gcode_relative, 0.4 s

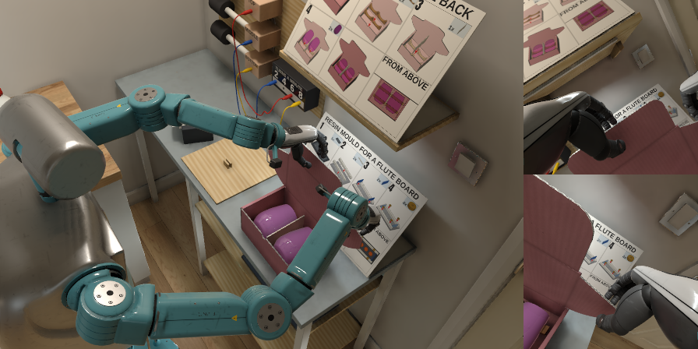R 673 -279 223, -7 15 -99, 99 -13 -9, 29, tips 15 25 124, 21 69 125, 4 69 125. L 671 -100 337, 37 -21 -91, -93 0 -38, 30, tips 15 -24 124, 21 -69 125, 4 -69 125. Base. Camera 75 -705 1204, 39 55 -74, 83 -56 2

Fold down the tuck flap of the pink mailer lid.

T1 G91 G1 X0.0 Y0.0 Z0.0 A0.0 B0.0 C0.0 S16.5
T1 M100 (thumb) 0.1 4.7 0.0
T1 M100 (index) 0.0 -6.0 0.0
T1 M100 (middle) 0.0 -6.0 0.0
T2 G91 G1 X0.0 Y0.0 Z0.0 A0.0 B0.0 C0.0 S15.2
T2 M100 (thumb) 0.1 -4.9 0.0
T2 M100 (index) 0.0 6.8 0.1
T2 M100 (middle) 0.0 6.1 0.0
